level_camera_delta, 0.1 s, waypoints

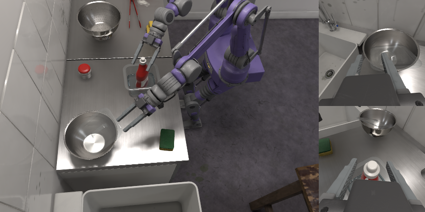R -9 933 748, -40 57 -72, -87 0 49, 65. L -70 932 450, -71 51 -48, -56 0 83, 42. Camera 1129, 7 86 50, 100 -8 0

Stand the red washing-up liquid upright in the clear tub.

R501499500500500500500 L500500500499500500500
